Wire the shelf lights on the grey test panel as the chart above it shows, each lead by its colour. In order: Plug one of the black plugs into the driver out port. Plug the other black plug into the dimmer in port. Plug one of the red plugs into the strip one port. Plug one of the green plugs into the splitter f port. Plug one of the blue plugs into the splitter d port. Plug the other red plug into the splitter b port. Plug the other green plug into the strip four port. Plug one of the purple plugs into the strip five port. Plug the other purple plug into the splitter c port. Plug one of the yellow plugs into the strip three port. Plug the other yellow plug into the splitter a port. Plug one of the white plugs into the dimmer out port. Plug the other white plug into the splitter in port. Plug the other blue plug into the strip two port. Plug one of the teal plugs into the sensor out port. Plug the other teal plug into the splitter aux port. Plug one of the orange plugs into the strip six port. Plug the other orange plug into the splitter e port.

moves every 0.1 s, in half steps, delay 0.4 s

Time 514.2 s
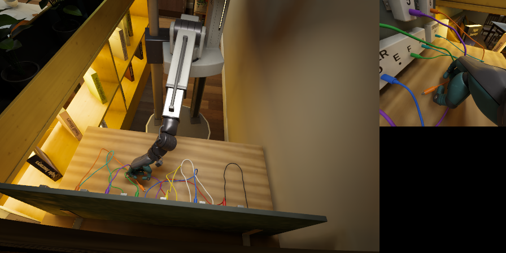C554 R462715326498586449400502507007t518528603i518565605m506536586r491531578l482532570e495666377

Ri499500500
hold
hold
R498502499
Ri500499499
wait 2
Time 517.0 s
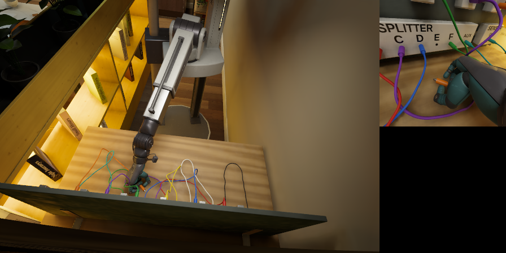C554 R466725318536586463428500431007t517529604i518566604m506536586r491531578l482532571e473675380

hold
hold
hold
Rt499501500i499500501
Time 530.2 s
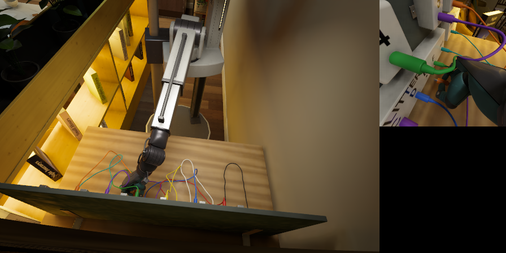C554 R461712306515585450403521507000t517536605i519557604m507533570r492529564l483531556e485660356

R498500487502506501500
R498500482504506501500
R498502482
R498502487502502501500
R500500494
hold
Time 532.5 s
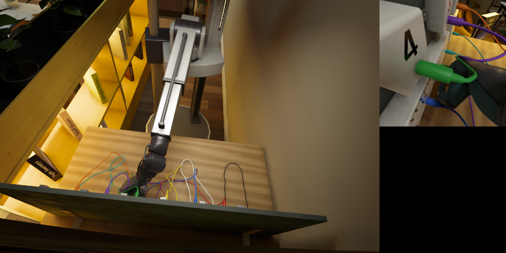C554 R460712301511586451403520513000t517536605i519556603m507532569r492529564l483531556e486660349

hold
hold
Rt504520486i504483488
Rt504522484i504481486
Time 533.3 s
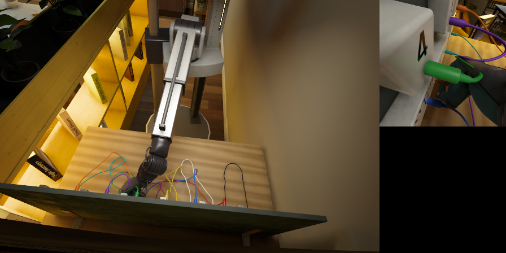C554 R460712300509588453403518516000t516536605i519556603m507532570r492529564l483531556e487659347

hold
hold
R501504490498498499500t507525480i505479483
R501504490496496499500t507527478i505478481
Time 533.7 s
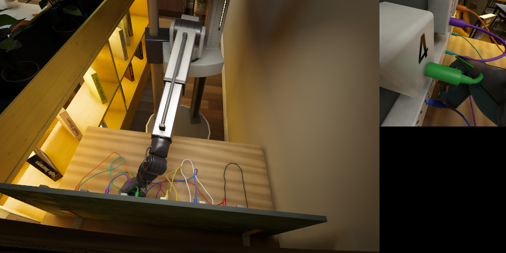C554 R460711300509587452403518516000t515536605i520556602m507532570r492529564l483531556e487660346

R502504488496496499500t507527477
R501504485496498501500
R502504482496498501500
R502504482496498499500
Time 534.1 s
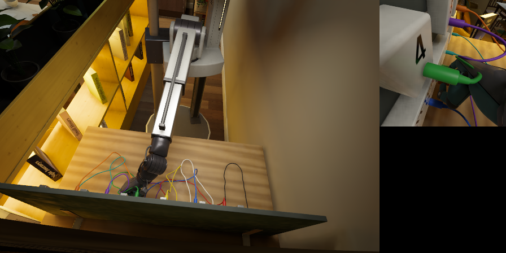C554 R460711299509586450403519515000t514537605i520556602m507532570r492529564l483531556e487660347

R503504480
R501506479498500499500
R501506477
R501506477
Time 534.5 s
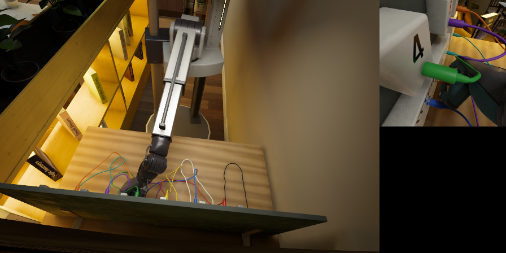C554 R460711299509585447403518514000t512538605i520556602m507532570r492529564l483531556e487661348

hold
hold
R503506486
R503506492
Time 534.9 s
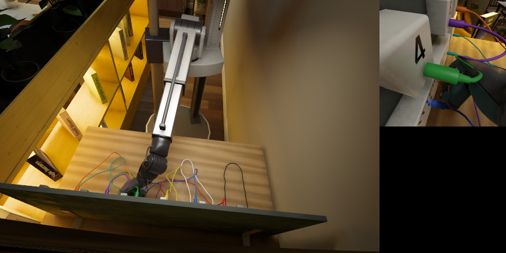C554 R460711298508584446403518515000t510538604i520556602m507532570r492529564l483531556e487661348

R502504494t511525479i506477480
R503504497
R503504497501498498500
hold
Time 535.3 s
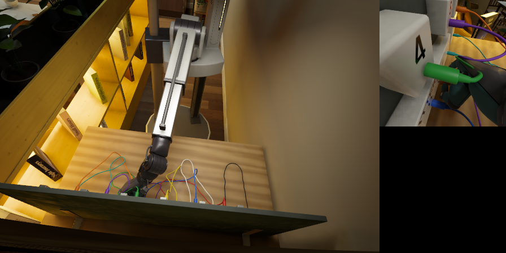C554 R460711298508584446403518514000t510539604i520556602m507532570r492529564l483531556e487661348

hold
hold
hold
hold
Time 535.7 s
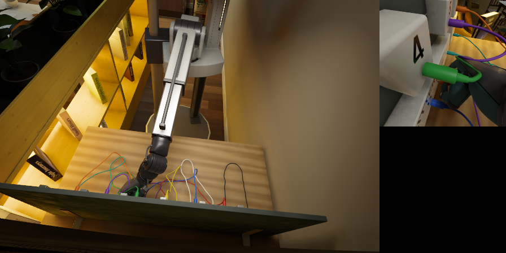C554 R460711298508584446403519514000t511538604i520556603m507532570r492529564l483531556e487661349

hold
hold
hold
hold
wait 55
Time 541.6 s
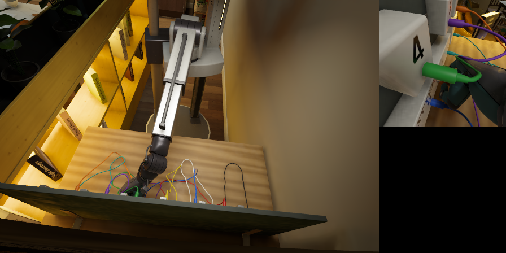C554 R460711298509584446403519514000t511538604i519556603m507532570r492529564l483531556e487661349

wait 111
Rt510525480i506477480m500500501r500500499l500500501
Rt508517487i503484489m500500503r500500503l500501504
Rt506504497i500498498m500500508r499500506l500501511
Rt506495500i499507502m500502511r499502512l500501512
Rt506493500i498507502m500502509l500501510
R499506496t505493500i498507502m500502506r500502506l500501506
Rt502496500i499506502r500501503
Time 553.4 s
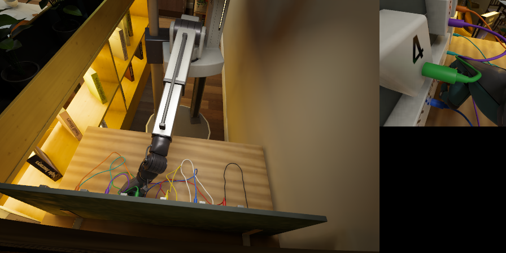C554 R460711298509584446403519514000t512538604i520557603m507532571r492529566l483531558e487661349

Ri499505502m500501503l500501502
R499506497m500501503
R500506500501498498500i499504502m499501503
Rm499502504
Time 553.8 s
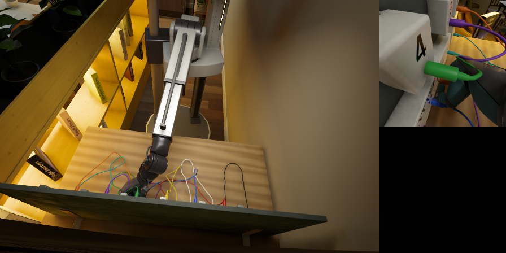C554 R460711298509584446403519514000t518533604i518562604m507534582r492531577l482532569e487661348

R499506502t499498501m499502505
Rt498499501m500502505
Rm500502504
R499506497m500502503
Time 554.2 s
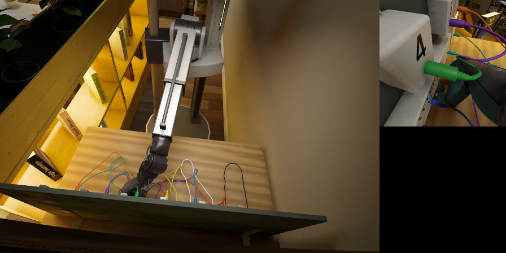C554 R461711298509584446403519513002t519532604i518564605m506535584r492531578l482532570e487660349

R498506499t498500500
R499506504501498498500i500501500
R497504508501496498500
R499504510503496499500t498500499
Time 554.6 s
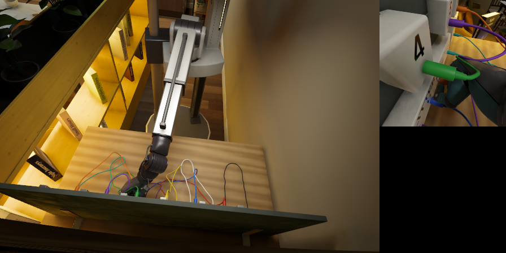C554 R461711299509584447403519513004t519531604i518565605m506536587r492531578l482532570e487660349

R499506508i499501500m500499499
R499504504501498498500i499500500m500499498
hold
R500502500501500498500
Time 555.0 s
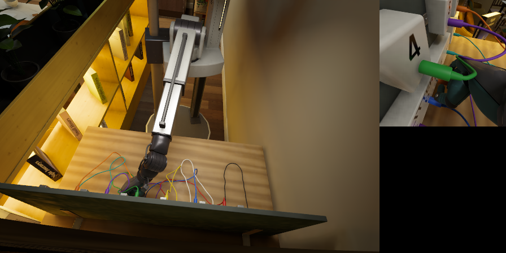C554 R461711300511584447403519511004t517531604i518565605m506538589r492531578l482532570e487660350

hold
Rt500500501
Rt501501501i500498500
Rt501504500i501495499
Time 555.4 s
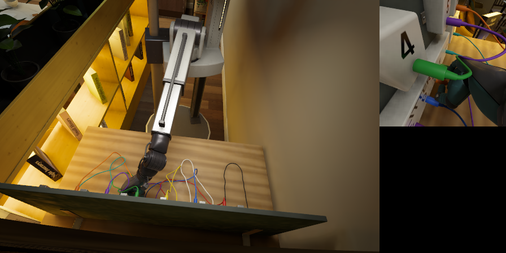C554 R461711301512585448403520510004t517532603i518564605m506537587r492531578l482532570e486660351

hold
R499502497t501504500i501495499
Rt500502500i499500500
Rt500499499i500498499
Rt501510493i502488492m500499497r500499497l501500498
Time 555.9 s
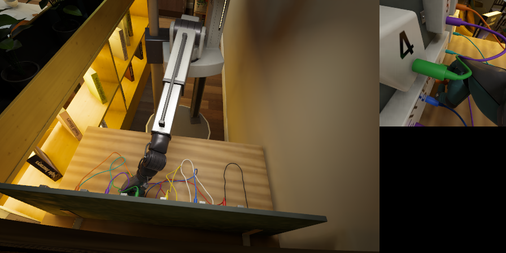C554 R461711301512585448403520511000t517534604i518562604m506537587r492531578l482532570e486660351

Rt502518488i504481486m500498496r500499496l501499496
Rt502516491i504484489m500498496r500499496l502499496
Rt502515492i503487492m500498496r500499496l502499496
Rt502518489i503485491m500498496r500499496l502500496
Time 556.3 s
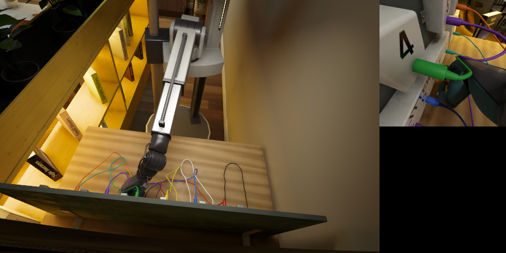C554 R461711301512585448403520511000t517535604i519560604m506537587r492531578l482532570e486660351

Rt503521486i504483488m500498496r500499496l501499496
Rt504524482i505480484m500499496r500499496l501499496
Rt504527479i505478481m500499496r500499496l500499496
Rt505528477i506477479m500499496r500499496
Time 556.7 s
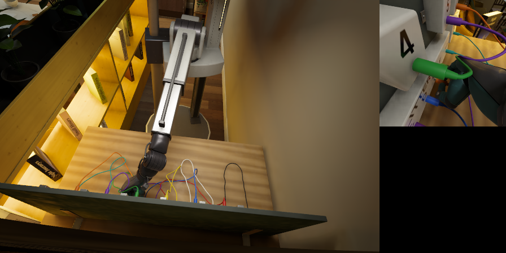C554 R461711301512584448403520510000t517536604i519556602m506534582r492530574l483531565e486660351

R499502497m501499496r500499496l500500498
Ri506477478m501499496r500499496l500501498
Rt504528476m500500496r500500496
R496500492
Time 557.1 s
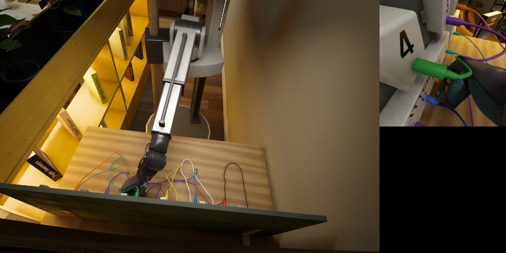C554 R461711301512584448403520510000t517536605i519556603m506533577r492529570l484530560e486660351

R498500489
R496500486m500500498r500501497
R497502484
R498502482
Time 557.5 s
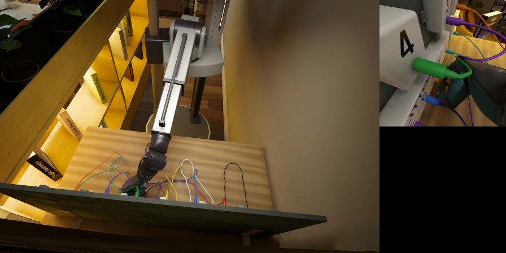C554 R461711301512584448403520510000t517537605i519556603m507532573r492528566l483531557e486660351

R499502478
R498504476
R497504478
R500506481
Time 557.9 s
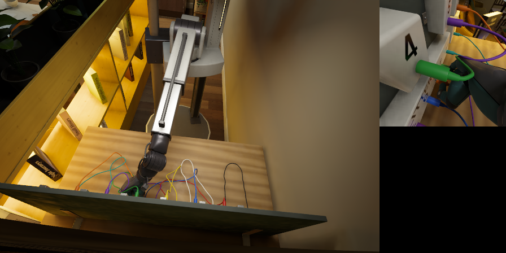C554 R461711300512585448403520511000t515537605i519557604m507532571r492529564l483531557e486660350

hold
R499510485
hold
hold
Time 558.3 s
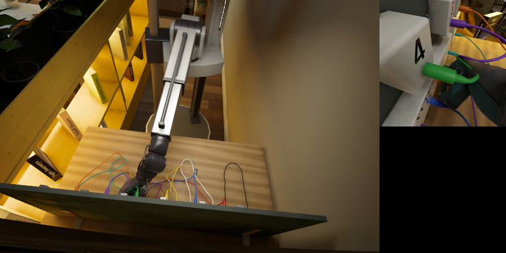C554 R461711299512584448403520511000t514537605i519557604m507532570r492529564l483531557e486660349

R497508484
hold
R498508487
R500508494
R501508498
R499506502
R499506504
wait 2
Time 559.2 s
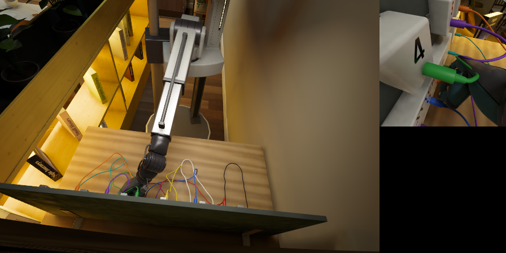C554 R461711299512584448403520510000t514538605i519557604m507532570r492529564l483531557e486660349

Rt507527477
Rt506523481i505479482m500501502r499500501l500500502
Rt504512492i502491493m500502509r499499505l500500506
Rt502497498i499505500r499501510l500501511
Rt501493499i498509501m499502512r500501507l500500507
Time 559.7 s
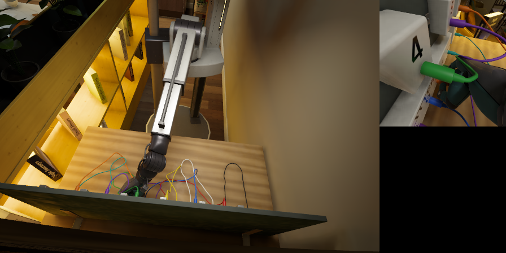C554 R461711299512584448403520510000t515537605i519557604m507532570r492529564l483531557e486660350

Rt501492500i497510502m499503510r500501505
Rt500493501i497509502r500501503l500500502
Rt500496501i498508502m500501503r500501503l500501502
Ri498506502m500501501l500501502
R498504499t500499500r500501502l500501505
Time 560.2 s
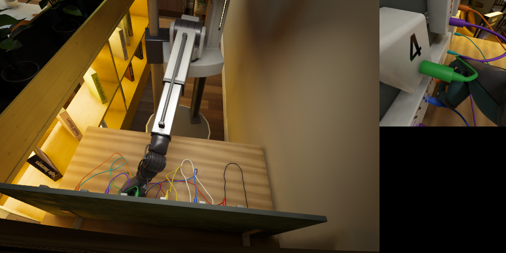C554 R461711299512585448403520510000t517536604i520558603m507534578r492529572l483531564e486660350

R497500501
R497492508l500501502
R496486513499500496500t500501500l500501501
R490480516498498493500
R486478516499498491500i499499500l500500501
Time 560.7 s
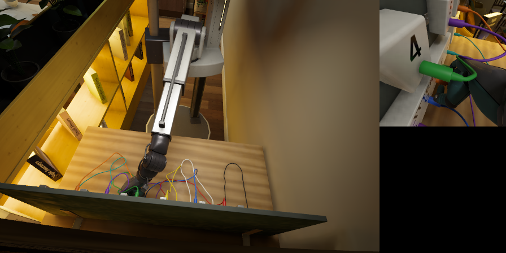C554 R461711300512585448403520510007t518529604i518566605m506537587r492531577l482532568e486660350

R480482514501498490500
R473490510502498488500i500498500
R471494505499496489500i500498500
R470498501499496491500i500497499
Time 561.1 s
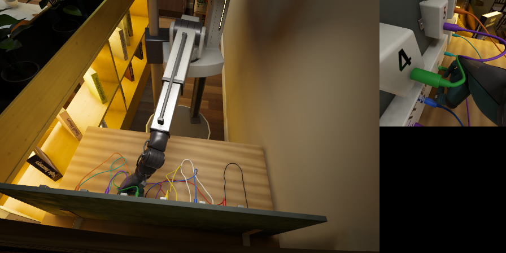C554 R460709302513584448403522510009t518529604i517569606m506537587r492531578l482532570e484657353

R473502497501498492500
R475504498i500498499
R482504498501500498500i500498499
R488504498t500503499i501495498m500499498r500499497l501500499
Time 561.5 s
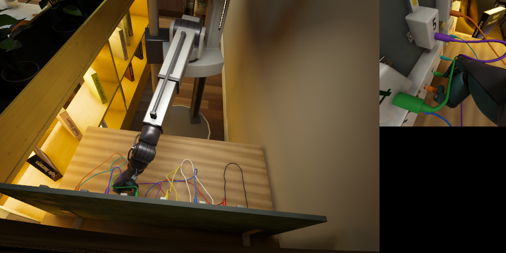C554 R455705305522583448405530508007t518530604i517568606m506537587r492531578l482532570e477653356

Rt500505498i501494497m500498496r500499496l501499496
R496502499i501496498m500498496l502499496
Ri500499500m500498496r500499496l501499496
Rt500501501m500498496r500499496l501499496
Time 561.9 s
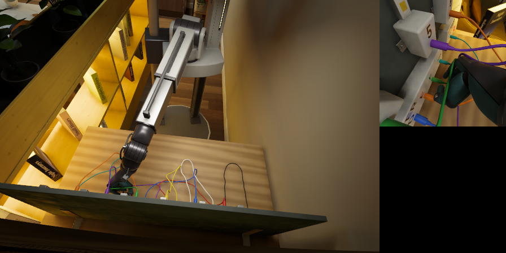C554 R450706304525582448406534507006t518530604i518565605m506537587r492531578l482532570e471653355

Rm500499496r500499496
R500506494i500500501l500500499
R499512485m500501500r500500499l500501502
R499518483m500501502r500501501l500501503
